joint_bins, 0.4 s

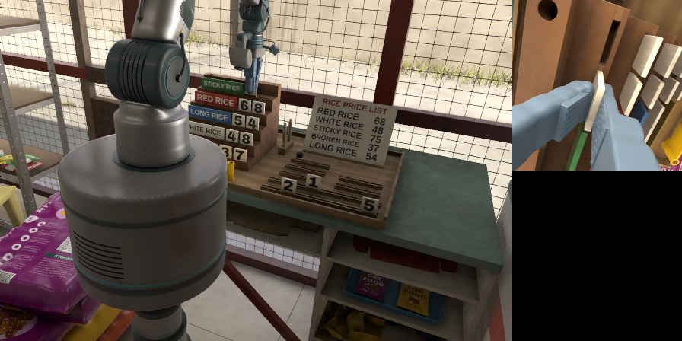R joints -3 36 97 1 48 -88, 604 35 218, -1 1 -100, -100 -2 1, 5. Torso joints 261. Base. Camera -620 -513 594, 82 35 -45, 41 -91 5

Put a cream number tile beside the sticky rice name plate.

128 130 129 128 126 128 0 128 128 128 128
